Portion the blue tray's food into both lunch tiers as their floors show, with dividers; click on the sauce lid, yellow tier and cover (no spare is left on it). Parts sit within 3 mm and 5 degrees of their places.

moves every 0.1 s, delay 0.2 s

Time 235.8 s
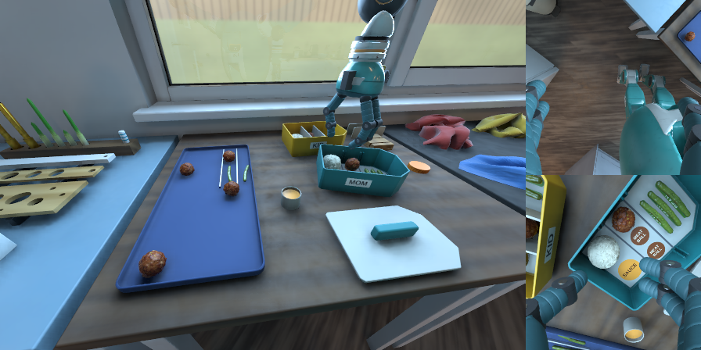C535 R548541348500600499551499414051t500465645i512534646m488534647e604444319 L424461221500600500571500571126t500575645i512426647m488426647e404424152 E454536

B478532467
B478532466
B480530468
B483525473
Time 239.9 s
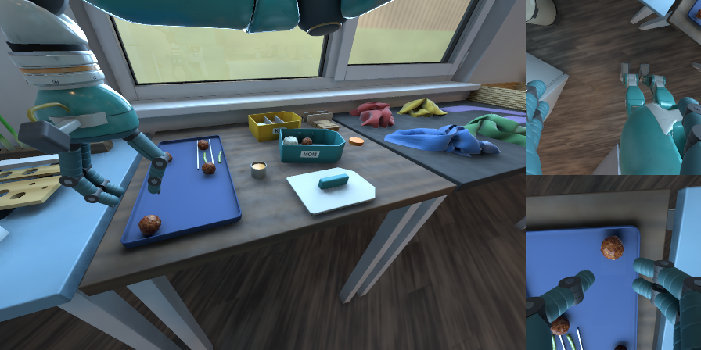C536 R451547301500600500404500471038t500472645i512527646m488527647e521486327 L426462218500600500569500572126t500575645i512426647m488426647e408425149 E454536

R500523499
R500515499
R500507500
R500502500
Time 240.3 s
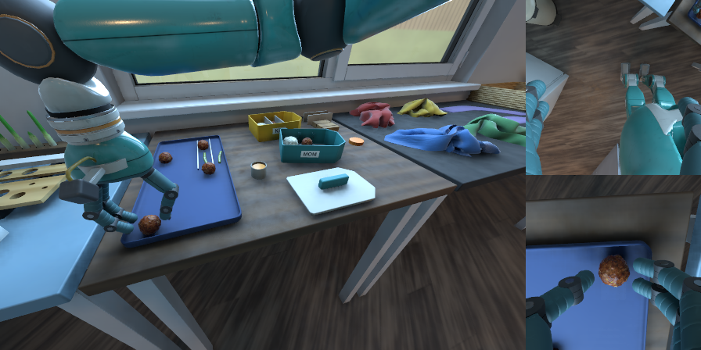C536 R452560299500600500404500471038t500472645i512527646m488527647e521493325 L426462218500600500569500572126t500575645i512426647m488426647e407425149 E454536

hold
Rt500504500i500496500m500496500
Rt500505500i500495500m500495500
Rm500495500
Rt500505500i500495500m500495500
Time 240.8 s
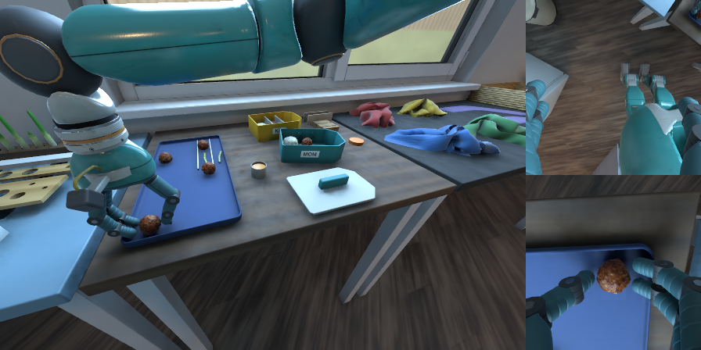C536 R452562299500600500404500471035t500474645i512526646m488525647e521494325 L426462218500600500569500572126t500575645i512426647m488426647e407425149 E454536

Rt500505500i500495500m500495500
Rt500499500m500499500
Rt500499500i500495500
Rt500504499i500499500m500497499
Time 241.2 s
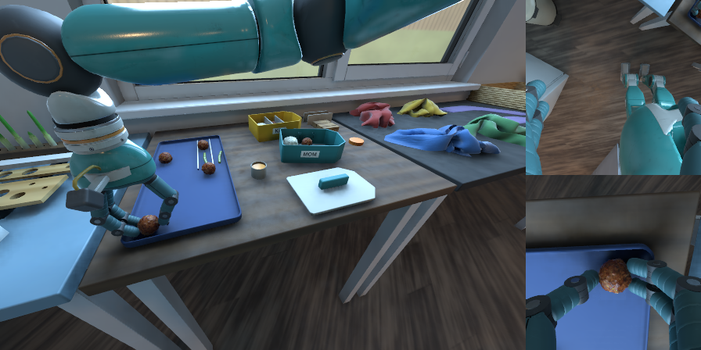C536 R452562299500600500404500471027t500478646i512521647m488522647e521494325 L426462218500600500569500572126t500575645i512426647m488426647e407425149 E454536

Rt500508498i500499499m500495498
R500496500t500506498i500501499m500497499
R500491500t500504499i500499499m500497499
R500485500i500498499m500496499
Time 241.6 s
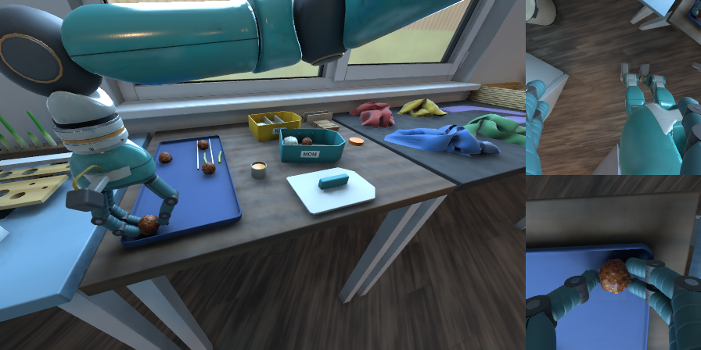C536 R452561299500600500404500471026t500478646i512520647m488521647e521494325 L426462218500600500569500572126t500575645i512426647m488426647e407425149 E454536

R500481500
R500487500500500499500
hold
R500500500
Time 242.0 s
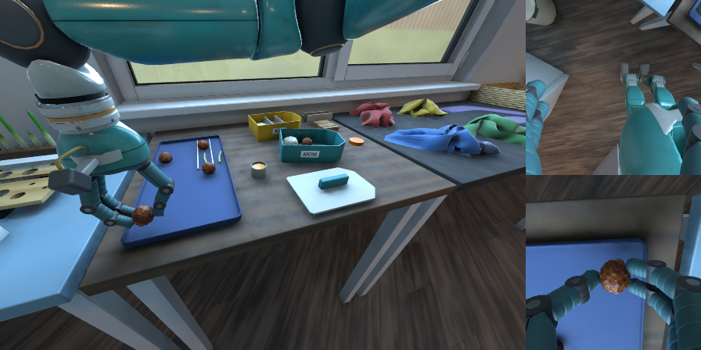C536 R452555299500600500404500471025t500478645i512520646m488521647e521491326 L426462218500600500569500572126t500575645i512426647m488426647e407425149 E454536

hold
R501498500t500504499i500498500
R504491503
R510483508500502500500
R524485518500505500500e526488515
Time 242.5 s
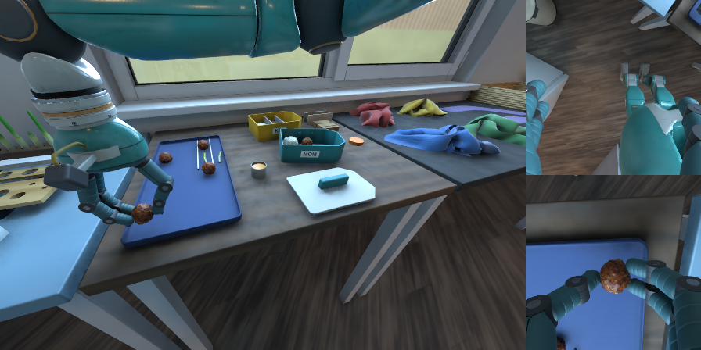C536 R452554299501600500404501471025t500479645i512520646m488521646e521490326 L426462218500600500569500572126t500575645i512426647m488426647e407425149 E454536

R538491527500507500500e541489519
R545495533500508500500
R546496535500508500500i500497499m500496499
R546497535500508500500
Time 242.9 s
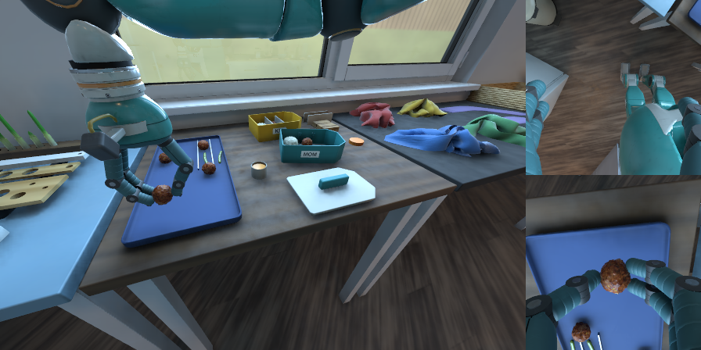C536 R462549307500600501403501477024t500479645i512520646m488521646e532486332 L426462218500600501569500572126t500575645i512426647m488426647e408425149 E454536

R546497534500508500500
R546496534499508500500
R545496534499508500500
R546497535500508499500
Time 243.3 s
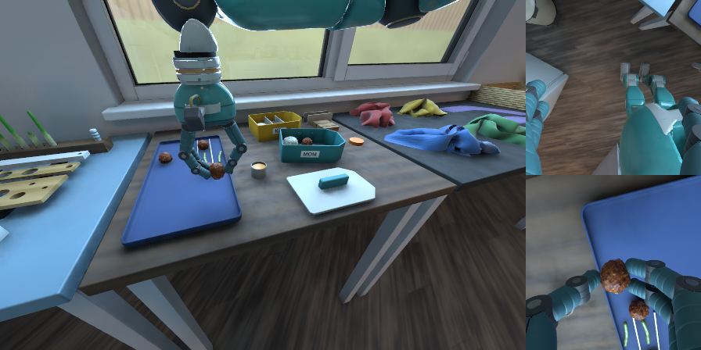C536 R482547322500600501401500489024t500479645i512519646m488521646e555482337 L426462218500600501569500572126t500575645i512426647m488426647e407425149 E454536

R546497535500508500500
R545497535500508500500
R545497535501508500500e537476490
R546498535501508500500
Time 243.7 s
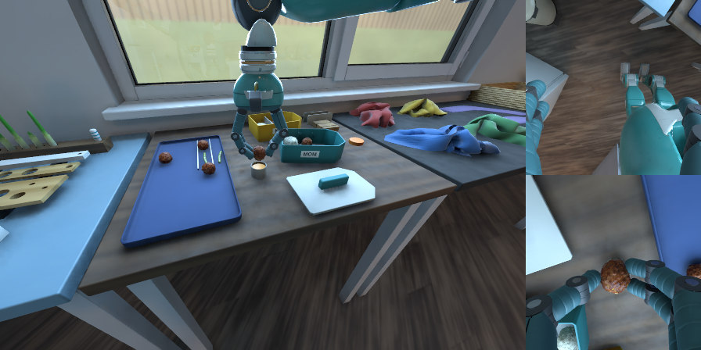C536 R502545338500600500400500501024t500479645i512519646m488520646e576474336 L426462218500600501569500572126t500575645i512426647m488426647e407425149 E454536

R546499535500509500500
R544501534500508500500
R541501532500507500500
R533502525500506500500
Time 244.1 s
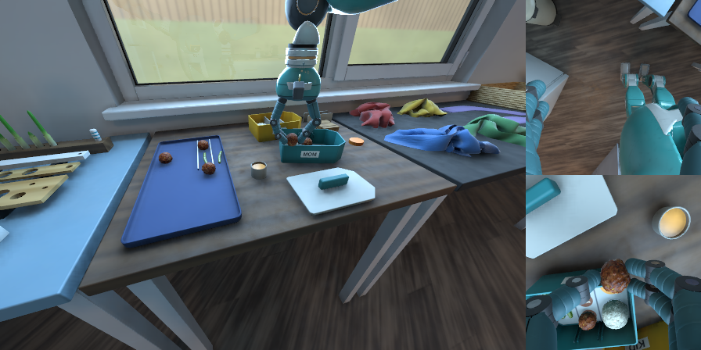C536 R522544353500600501401500513024t500479645i512519646m488520646e591465331 L426462218500600501569500572126t500575645i512426647m488426647e408425149 E454536

R522502517501504500500
R511502508501502499500
R503501502
R500500500500500500500
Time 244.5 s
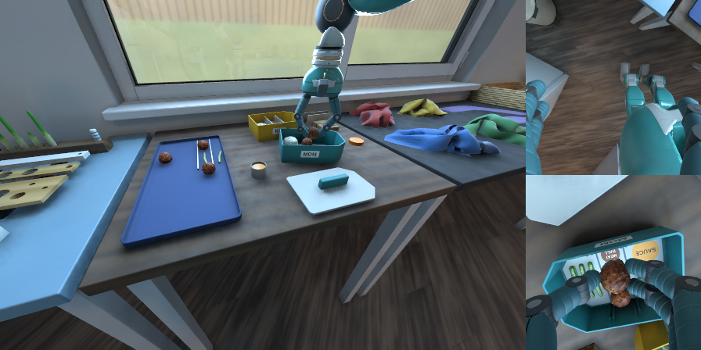C536 R537545364500600501402500522024t500479645i512519646m488520646e597460328 L426462218500600500569500572126t500575645i512426647m488426647e407425149 E454536

hold
hold
R499509498499501500500
R499519497
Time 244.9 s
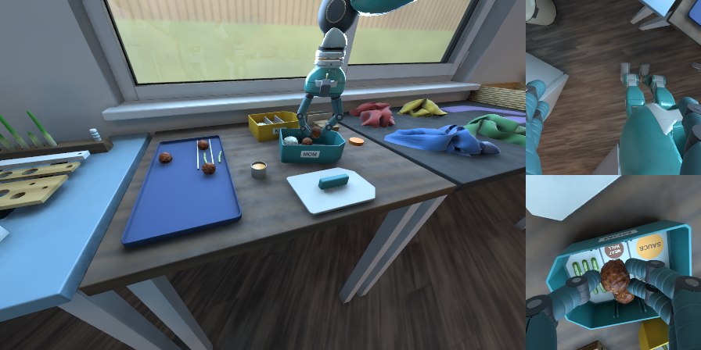C536 R538545365500600502403500522024t500479645i512519646m488520646e597460328 L426462218500600500569500572126t500575645i512426647m488426647e408425149 E454536

R500524498
R500523500
R500521500
R500519500
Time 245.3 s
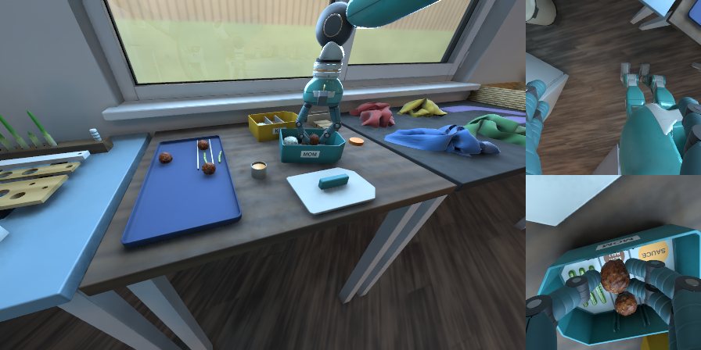C536 R538552364500600501403500523024t500479645i512519646m488520646e596464328 L426462218500600500569500572126t500575645i512426647m488426647e407425149 E454536

R500515500
R500510500t500503499i500499500m500498500
Rt500501500m500499500
R500501500499500500500t500499500i500501500m500501500
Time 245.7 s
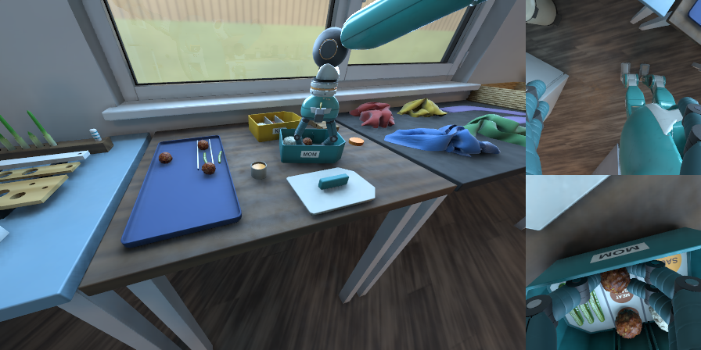C536 R538560364500600501403500523024t500479645i512519646m488520646e595468329 L426462218500600500569500572126t500575645i512426647m488426647e407425149 E454536

Rt500498500i500502500m500502500
R499500500500500500500t500497500i500503500m500503500
Ri500503500
Ri500502500
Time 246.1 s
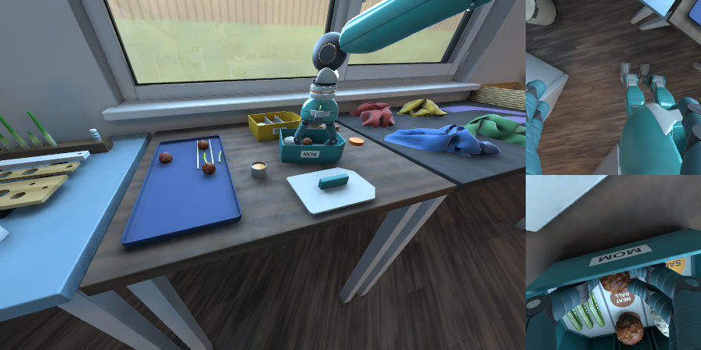C536 R538561364500600500403500523026t500478646i512520646m488522647e594469329 L426462218500600500569500572126t500575645i512426647m488426647e407425149 E454536

Rt500499500
Rt500499500i500501500
hold
Ri500501500
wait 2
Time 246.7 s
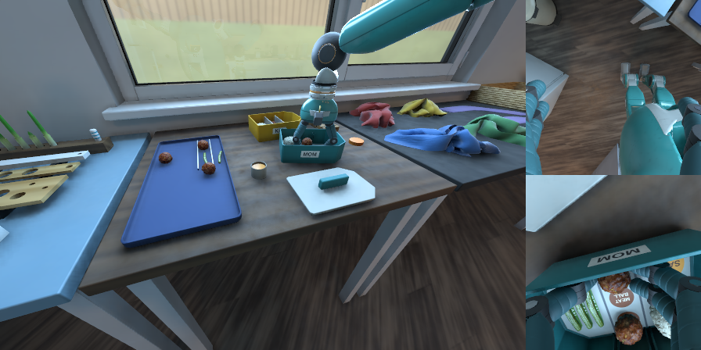C536 R537561364500600500403500523032t500475646i512523646m488524647e594469329 L426462218500600500569500572126t500575645i512426647m488426647e407425149 E454536

R501494500
R501487500
R500478500
R500473499
R500476500
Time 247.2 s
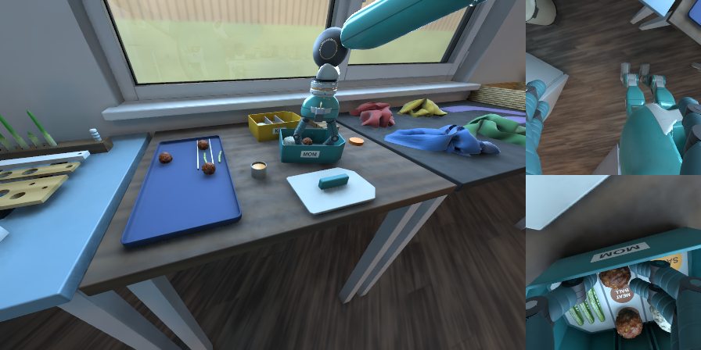C536 R538559364500600500403500523032t500475646i512524646m488524647e595468329 L426462218500600500569500572126t500575645i512426647m488426647e407425149 E454536

R501483501500501500500t500496500i500504500m500504500
R510488506500510500500t500489500i500511500m500511500
R521491512500520500500
R533495518499529500500
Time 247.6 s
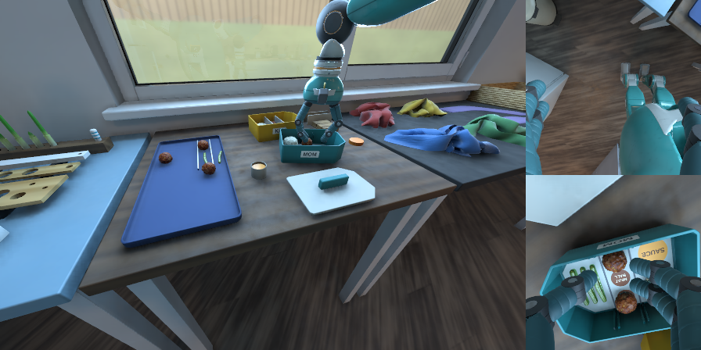C536 R538549364500600500403500524033t500474646i512524646m488524647e597462328 L426462218500600500569500572126t500575645i512426647m488426647e407425149 E454536

R542498523499536500500
R547500526500542500500
R549501527500544500500
R550501528500543500500
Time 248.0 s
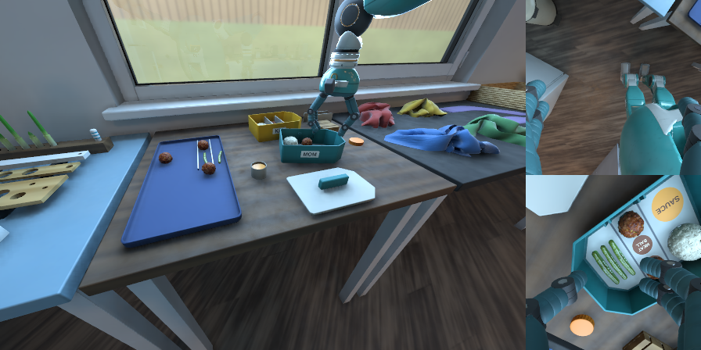C536 R551546371500600499420500560053t500464646i512534646m488534647e601458325 L426462218500600500569500572126t500575645i512426647m488426647e408425149 E454536

R548502527500541500500
R541503523500536499500e500501502
R533505518500530499500
R523505514501521500500
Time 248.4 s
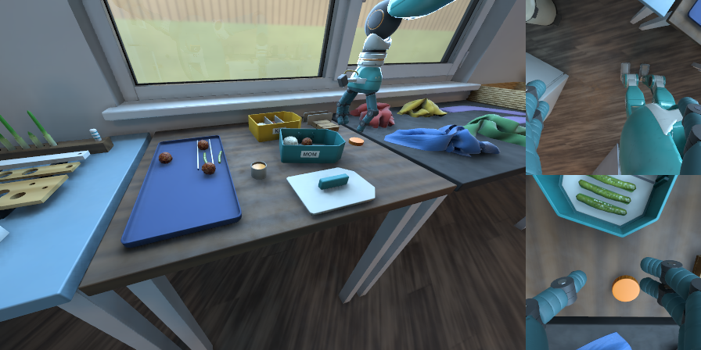C536 R572546383499600499473501596054t500464646i512535646m488535647e603456323 L426462218500600501569500572126t500575645i512426647m488426647e408425149 E454536

R515504509501514500500
R507503504
R502501500500502499500
hold
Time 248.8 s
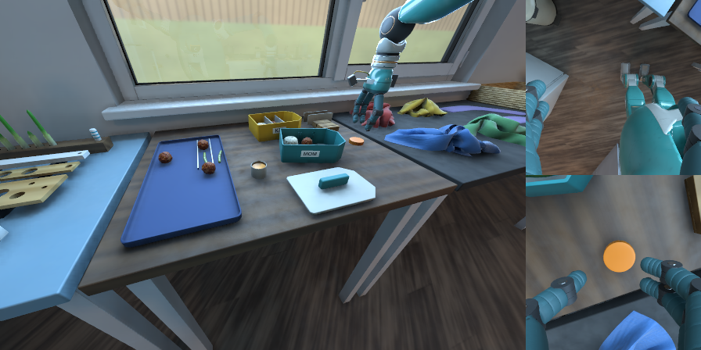C536 R583548389499600500508500600054t500464646i512535646m488535647e602458324 L426462218500600501569500572126t500575645i512426647m488426647e407425149 E454536

R500500500
R500502501
R499512502500499500500
R497523504
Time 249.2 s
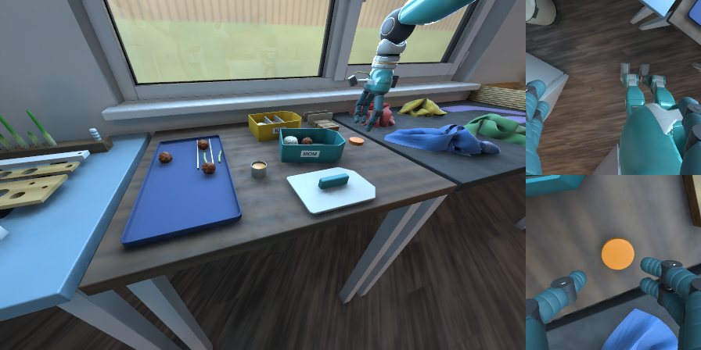C536 R584548390500600500510500600054t500464646i512535646m488535647e602459324 L426462218500600500569500572126t500575645i512426647m488426647e407425149 E454536

R497528503
R498526502
R500520501
R500513500
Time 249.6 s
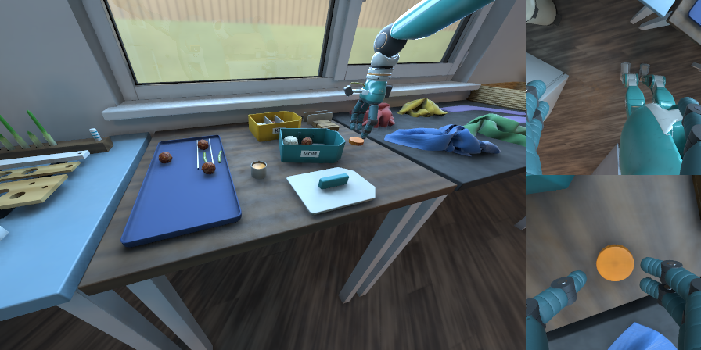C536 R583557391500600499509501600054t500464646i512535646m488535647e600465326 L426462218500600500569500572126t500575645i512426647m488426647e407425149 E454536

R500506500
hold
hold
Rt500504500i500496500m500496500
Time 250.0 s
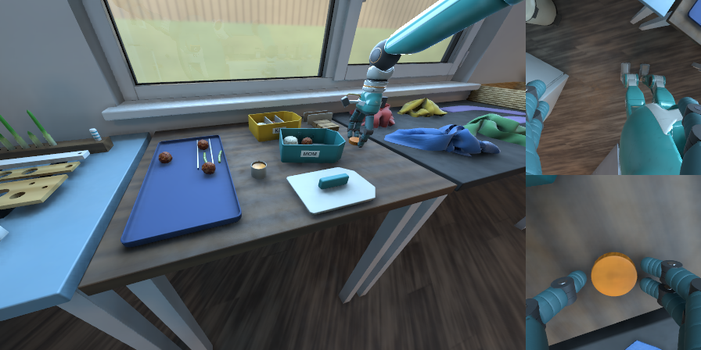C536 R583563391500600500509500600054t500464646i512535646m488535647e599469327 L426462218500600500569500572126t500575645i512426647m488426647e407425149 E454536

Rt500505500i500495500m500495500
Rt500505500m500495500
Rt500505500i500495500m500494500
Rt500505500i500495500m500494500
Rt500505500i500495500m500494500
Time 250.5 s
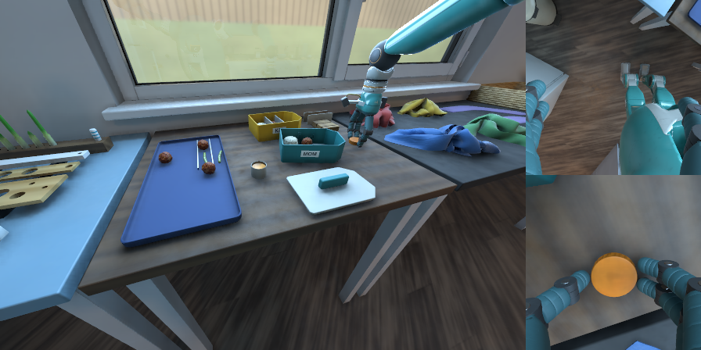C536 R583563391500600500509500600046t500468646i512531646m488531647e599469327 L426462218500600500569500572126t500575645i512426647m488426647e407425149 E454536

Rt500500499i500499500m500500499
Rt500504499i500498500m500497499
Rt500508498i500496499m500494498
Rt500511497i500494498m500492498
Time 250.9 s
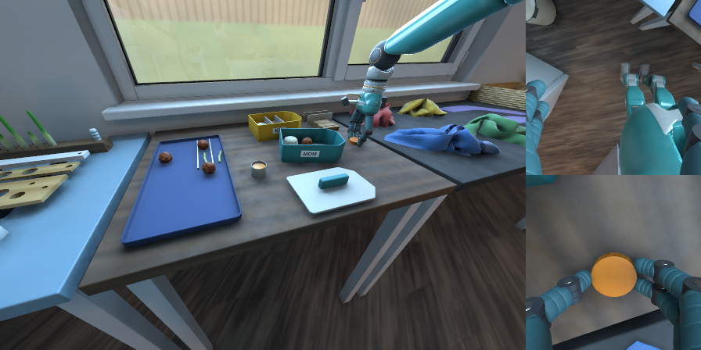C536 R583563391500600500509500600042t500470646i512528647m488528647e599469327 L426462218500600500569500572126t500575645i512426647m488426647e407425149 E454536

R500499500
R500496500t500509498i500494499
R500492500m500492498
R500485500
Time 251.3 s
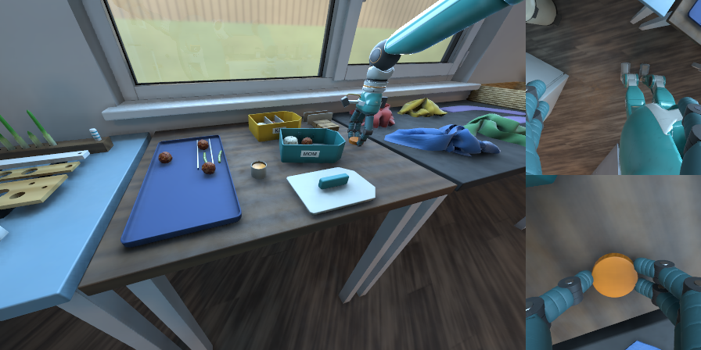C536 R583563391500600500509500600039t500472645i512528646m488528647e599469327 L426462218500600500569500572126t500575645i512426647m488426647e407425149 E454536

R501481500
R501487500
R500495500
hold
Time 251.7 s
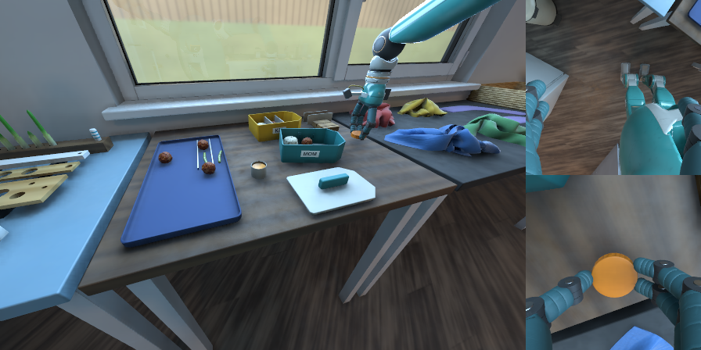C536 R583556391500600500509500600039t500471645i512527646m488528646e600465326 L426462218500600500569500572126t500575645i512426647m488426647e407425149 E454536

hold
R496490498500498500500
R490480494500495500500
R476476487500490500500
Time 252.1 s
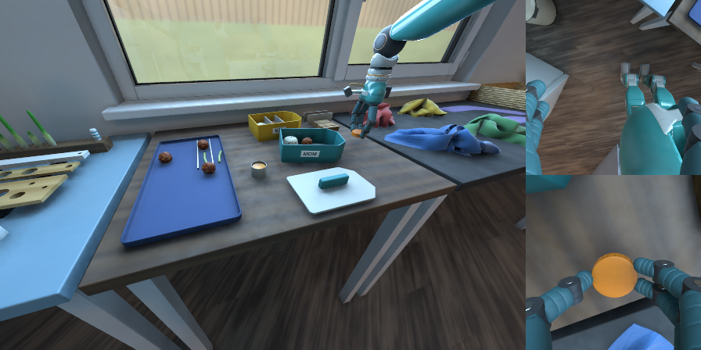C536 R583555391500600500508500600039t500471645i512527647m488528646e600464326 L426462218500600500569500572126t500575645i512426647m488426647e407425149 E454536

R463479479500485500500
R454486475500482500500
R450494473499481500500
R448499472499481500500
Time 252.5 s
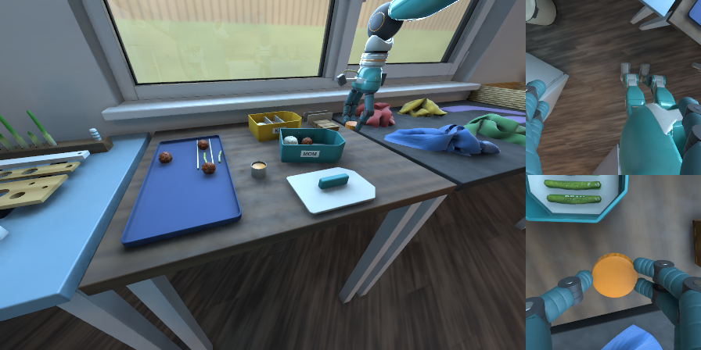C536 R571546384500600500491500600039t500471645i512527647m488528646e602457324 L426462218500600500569500572126t500575645i512426647m488426647e407425149 E454536

R448500472500482501500
R448500472500481501500
R448500472499481500500e485510510
R448499473500481500500
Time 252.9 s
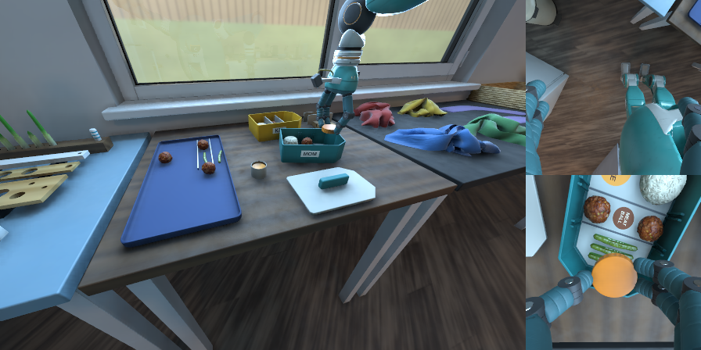C536 R548545372500600500463500593039t500471645i512527647m488528646e600457325 L426462218500600500569500572126t500575645i512426647m488426647e407425149 E454536

R447499472500481500500
R448501472499482500500
R448500473500482500500
R452502475500482500500
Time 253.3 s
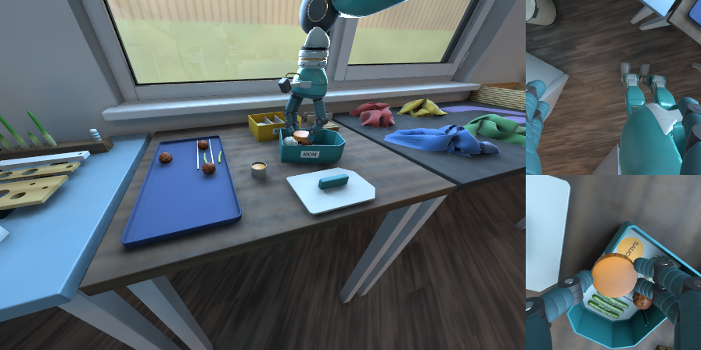C536 R525545360500600500438500579039t500471645i512527647m488528646e592464331 L426462218500600500569500572126t500575645i512426647m488426647e408425149 E454536

R458505477500484501500
R469507483500488501500
R481507490500492500500
R491505496
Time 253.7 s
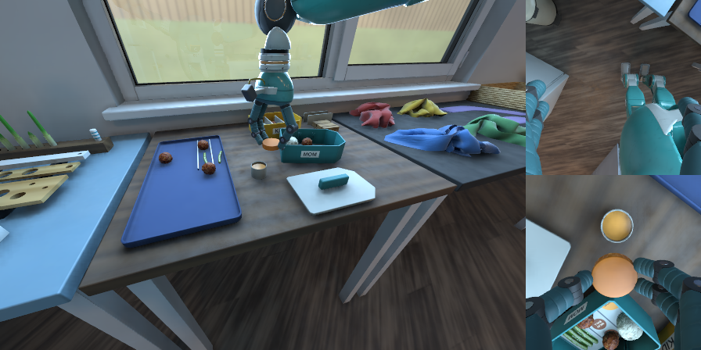C536 R505547349499600500421500561039t500471645i512527647m488528646e579472335 L426462218500600500569500572126t500575645i512426647m488426647e408425149 E454536

hold
hold
hold
R497505493e497500501
R494511486
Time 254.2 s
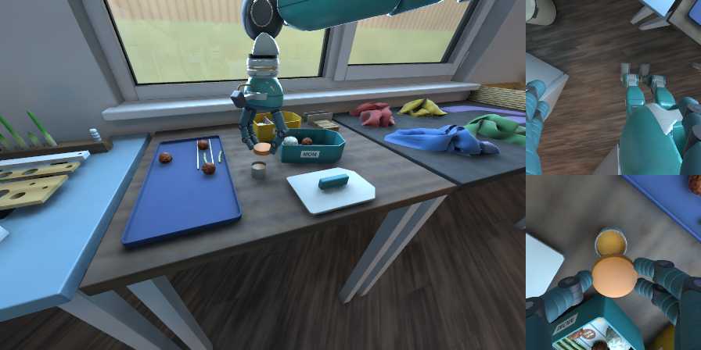C536 R502548347500600500418500557039t500471645i512527647m488528646e574475336 L426462218500600500569500572126t500575645i512426647m488426647e408425149 E454536

R494513487
R496511492
R498510496
R499508498
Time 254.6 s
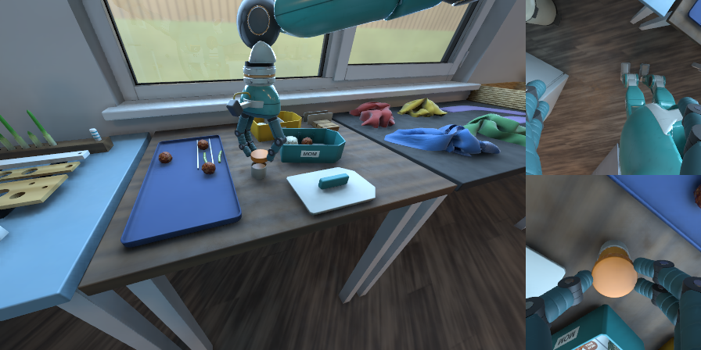C536 R500552343500600500418500558039t500471645i512527647m488528646e572476337 L426462218500600500569500572126t500575645i512426647m488426647e407425149 E454536

R500506500
R500504500i500493498m500493499
R500504500
R501505500
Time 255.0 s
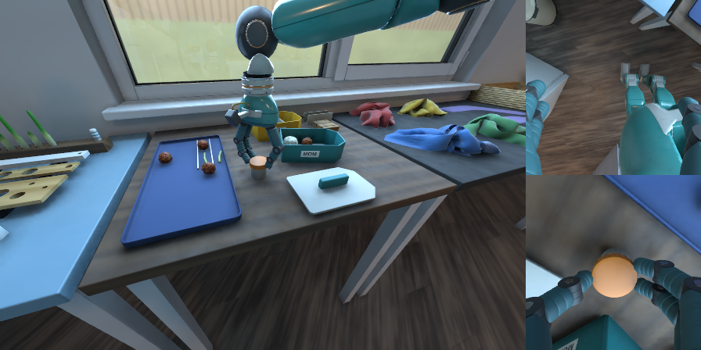C536 R499555342500600500418500558039t500471645i512527646m488528646e571478336 L426462218500600500569500572126t500575645i512426647m488426647e407425149 E454536

R501506500
R500504500t500507498i500495499m500494499
R500502500t500502500i500498500m500498500
Rt500499500i500501500m500501500
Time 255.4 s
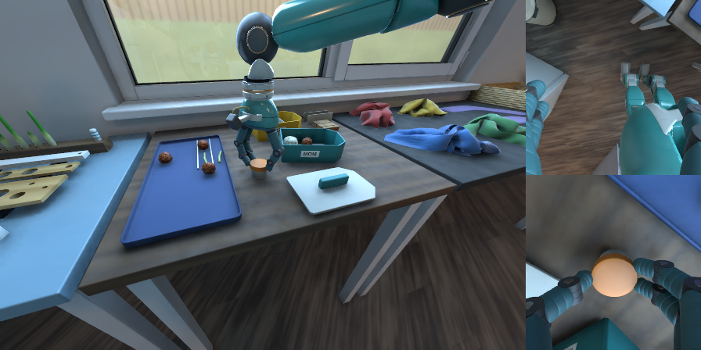C536 R499557342500600500418500558039t500471645i512527646m488528647e571479336 L426462218500600500569500572126t500575645i512426647m488426647e407425149 E454536

Rt500498500i500502500m500502500
Rt500497500i500503500m500504500
Rt500496500i500504500m500504500
Rt500494500i500507500m500506500
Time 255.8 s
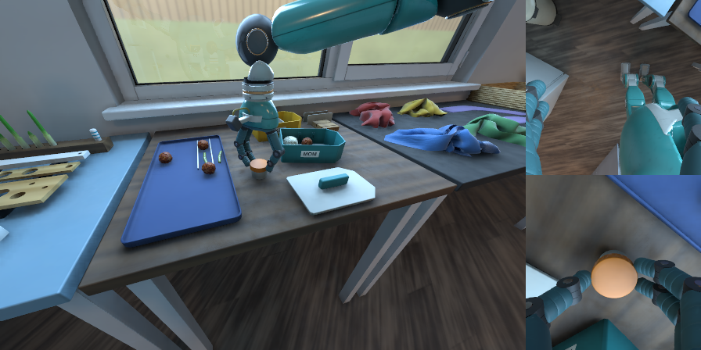C536 R499558342500600500418500558042t500470646i512528646m488529647e571480336 L426462218500600500569500572126t500575645i512426647m488426647e407425149 E454536

hold
hold
hold
hold
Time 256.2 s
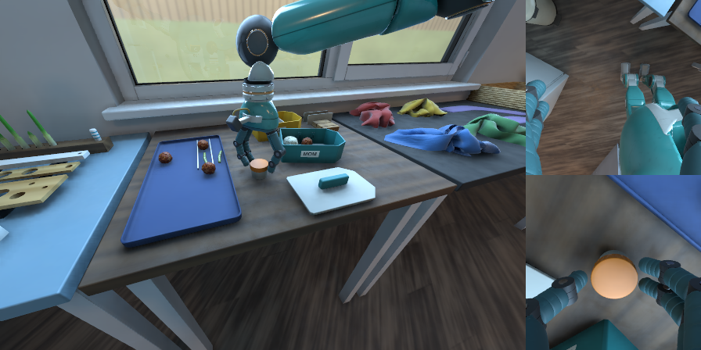C536 R499558342500600500418500558053t500464646i512534646m488534647e571480336 L426462218500600500569500572126t500575645i512426647m488426647e407425149 E454536

hold
R499502501496500494500t500501500i500499500m500499500
R499504502492500488500
R498504502490500485500
R498504502490500485500
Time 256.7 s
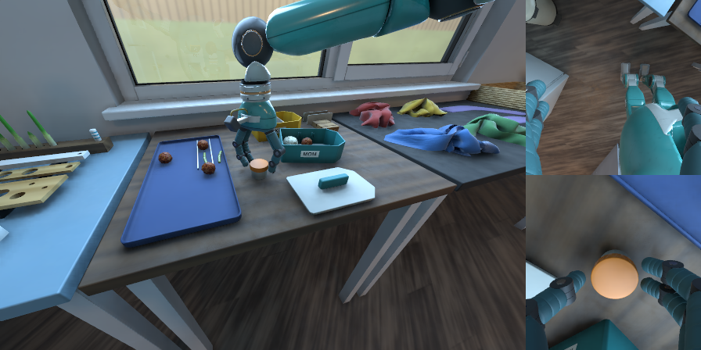C536 R499558342506600496418507557055t500463646i512536646m488535647e569480337 L426462218500600501569500572126t500575645i512426647m488426647e407425149 E454536

R499503502491499486500
R500503501492499488500
R499502500495500493500
R499501500
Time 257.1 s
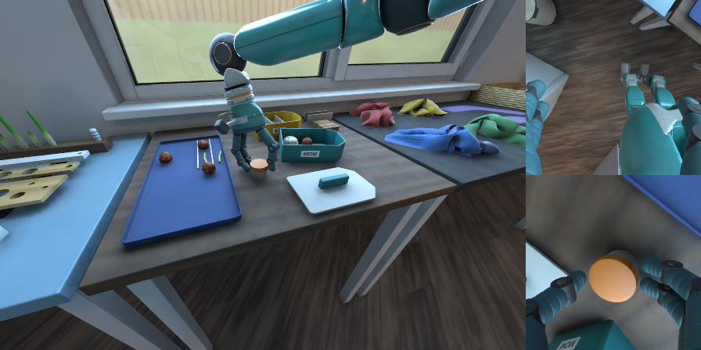C536 R500560343527595481422533554054t500464646i512535646m488535647e555484337 L426462218500600500569500572126t500575645i512426647m488426647e407425149 E454536

hold
Rt500504500i500496500m500496500
Rt500505500i500495500m500495500
Rt500505500m500495500
Rt500505500i500495500m500495500
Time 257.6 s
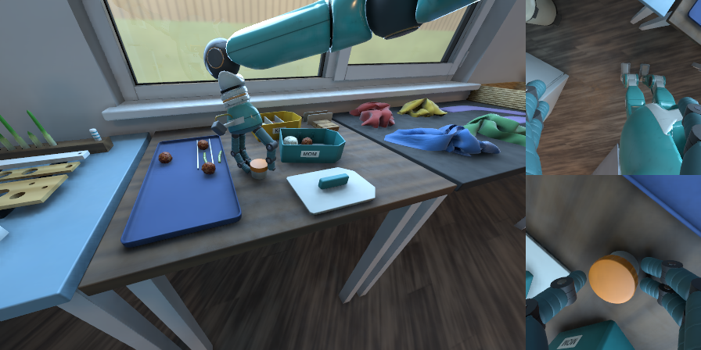C536 R499560342530593478424537553053t500464646i512535646m488534647e551486336 L426462218500600500569500572126t500575645i512426647m488426647e407425149 E454536

Rt500505500i500495500m500494500
Rt500505500i500495500m500494500
Rt500501500i500499500m500499500
Rt500505499i500498500m500497499
Rt500508498i500495499m500495498
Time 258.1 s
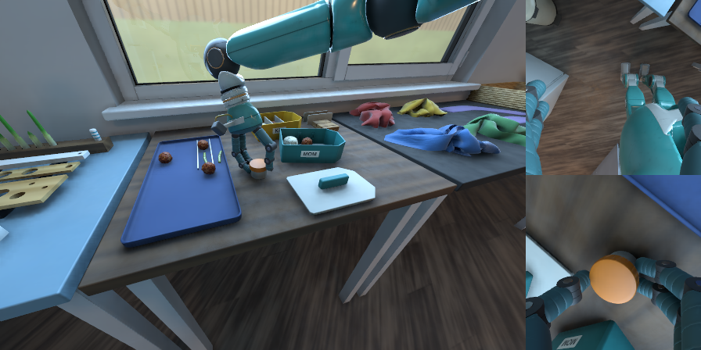C536 R499560342530593478424537553041t500470646i512529647m488528647e551486336 L426462218500600500569500572126t500575645i512426647m488426647e407425149 E454536

Rt500510497i500493498m500493498
hold
Rt500509497i500492498m500493498
Rt500509498
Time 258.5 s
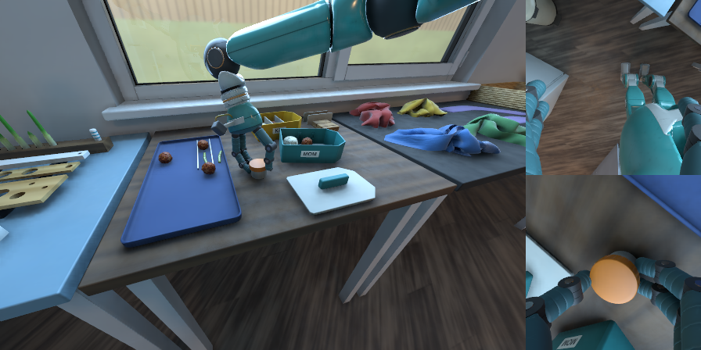C536 R499560342530593478424537553039t500472645i512529647m488527647e551486336 L426462218500600500569500572126t500575645i512426647m488426647e407425149 E454536

hold
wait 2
Rm500493499
hold
hold
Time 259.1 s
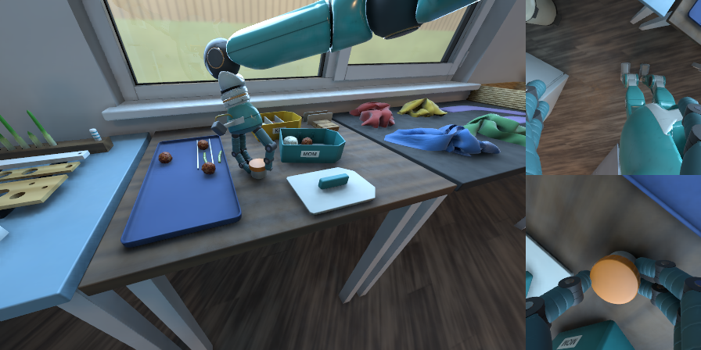C536 R499560342530593478424537553039t500472645i512529646m488527646e551486336 L426462218500600500569500572126t500575645i512426647m488426647e407425149 E454536

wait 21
Rt500508498
hold
hold
hold
hold
hold
hold
Ri500492498
hold
hold
hold
hold
hold
hold
R500498500
R500495500
